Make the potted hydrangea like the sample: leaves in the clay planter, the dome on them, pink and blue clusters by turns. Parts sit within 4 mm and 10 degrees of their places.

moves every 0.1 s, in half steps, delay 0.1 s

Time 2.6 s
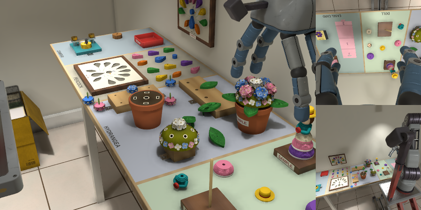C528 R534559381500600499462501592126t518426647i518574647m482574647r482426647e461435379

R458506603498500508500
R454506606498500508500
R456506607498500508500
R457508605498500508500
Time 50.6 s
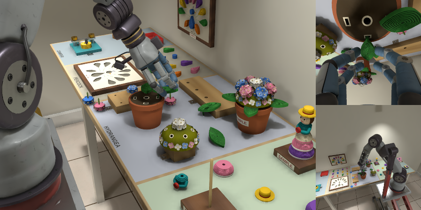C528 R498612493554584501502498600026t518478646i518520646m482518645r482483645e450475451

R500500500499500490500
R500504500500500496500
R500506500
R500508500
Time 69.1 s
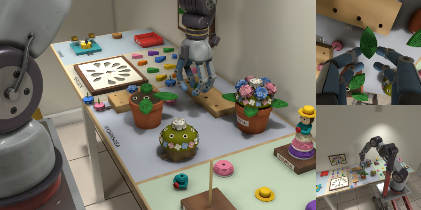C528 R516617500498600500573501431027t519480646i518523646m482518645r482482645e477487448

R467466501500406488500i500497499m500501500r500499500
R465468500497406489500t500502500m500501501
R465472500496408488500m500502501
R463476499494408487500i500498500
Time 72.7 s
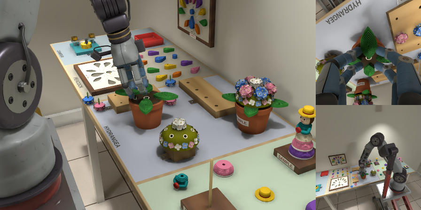C528 R477614494524597503502496600026t519480647i518523647m482521646r482480646e447471446

R500512500
hold
hold
R499500502
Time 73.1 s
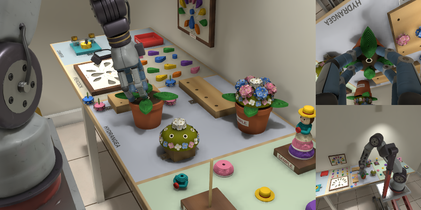C528 R477616493524597503502496600026t519480647i518523647m482521646r482480646e448473448

hold
R500500500
hold
Rt500501500i500499500
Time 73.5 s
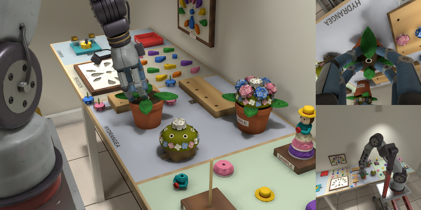C528 R477616494524597503502496600026t519480647i518523647m482521646r482480646e448473448

Rt500499500i500499500
Ri500501500m500501500r500499500
Rt500499500i500501500
Rt500499500i500502500m500502500r500498500
Rt500498500i500502500m500502500r500498500
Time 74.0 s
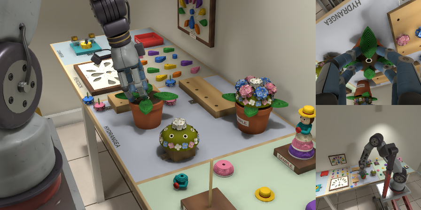C528 R477616494524597503502496600028t519479647i518524647m482521646r482480646e448473448

Rt500495500i500505500m500505500r500495500
Rt500494499m500505500r500495500
Ri500502500
Rt500498500m500502501
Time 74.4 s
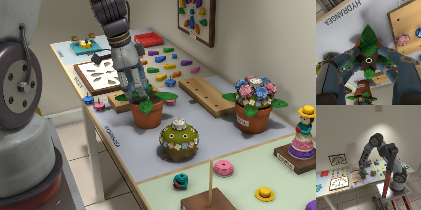C528 R477616494524597503502496600037t519475647i518528647m482525646r482476646e448473448

Rr500498500
hold
R500498500
R498494499
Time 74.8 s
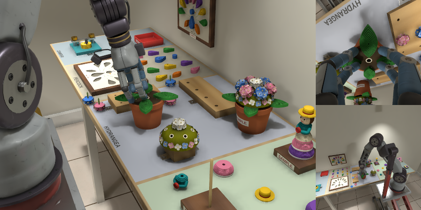C528 R477616494524597503502496600039t519473647i518528647m482527647r482473646e448473448

R498480499
R496464500
R505456484501508503500
R526460457504520509500
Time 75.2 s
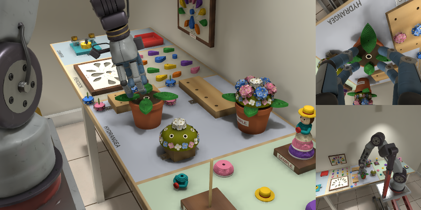C528 R477611493523597504503496600039t519473647i518528647m482527647r482473646e447470445

R549476431506530513500
R562496418505538515500
R566508411504544516500
R567508410503548518500
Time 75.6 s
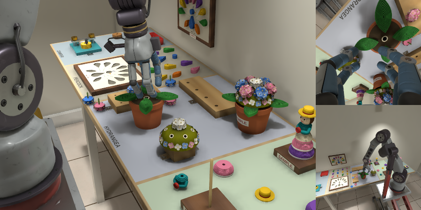C528 R487607478514599503527493596039t519473647i518528647m482527647r482473646e453465434

R565504413503544518500
R562500418501538514500
R551498432499528509500
R534498455500516504500
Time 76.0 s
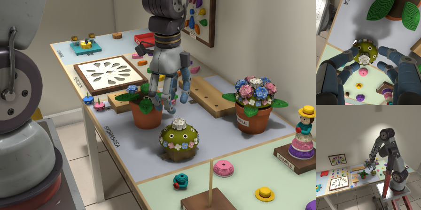C528 R501608459503600502556497583039t519473647i518528647m482527647r482473646e464464424

R517500475501506503500
R506500490499502502500
R501500498
hold
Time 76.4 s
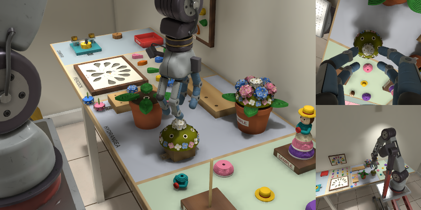C528 R504608454501600502560498580039t519473647i518528647m482527647r482473646e467464421

hold
R498510503t500503500i500496500m500497500r500503501
R497522505t500504499i500495499m500495499r500503500
R498538503498500499500t500505499i500493498m500494498r500505499
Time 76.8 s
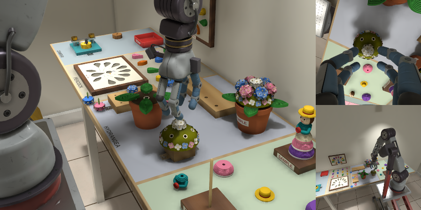C528 R504609455501600502560498580036t519474647i518526647m482526647r482474647e468464421

R499546502t500501500i500499500m500499500r500502500
R500542500
R500528500
R500514500
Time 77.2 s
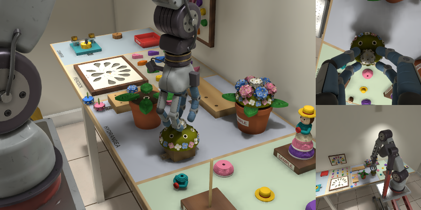C528 R504618455501600501560499580031t519476647i518524647m482524646r482476647e473469427

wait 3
Rt500504500i500496500m500496500r500504500
Rt500507500i500492500m500493500r500507500
Rt500507500m500490500
Rt500505500i500494500m500495500r500505500
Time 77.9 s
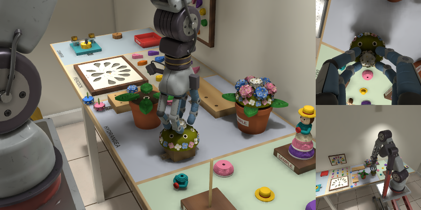C528 R504619455501600501560498580026t519479647i518521647m482521647r482479647e474470428

Rt500505500i500495500m500495500r500505500
Rt500503499i500495499m500496499r500505499
Rt500506498i500491497m500491497r500509497
Rt500501500i500499500m500499500r500501500
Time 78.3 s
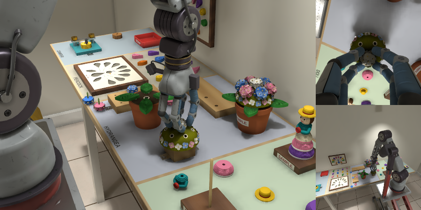C528 R504619455501600501560498580013t519486647i518514647m482515647r482485647e474470428

Rt500503499i500495498m500496498r500505498
Rt500505498i500493497m500493497r500508497
R500498500i500492497
R500492500
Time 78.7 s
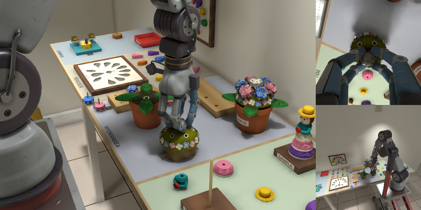C528 R504619455501600501560498580009t519487646i518512646m482513646r482487646e474470428

R500476500m500494498r500507498
R500456500
R496438514499498502500
R491426537499496502500
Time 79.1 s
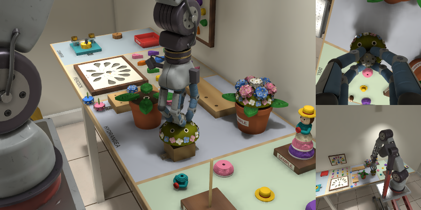C528 R504614455501600501560498580008t519488646i518512646m482512646r482487646e471467425

R484428565500494500500
R478442590500492500500
R475454599499490502500
R474454597499490502500
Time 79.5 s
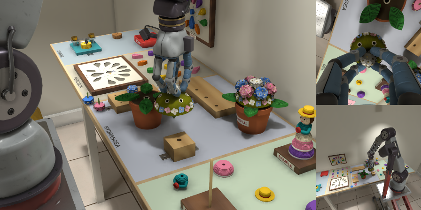C528 R500599468501600501556499583008t519488646i518512646m482512646r482487646e461462423

R480458579499492502500
R487470553
R493484526
R498494511
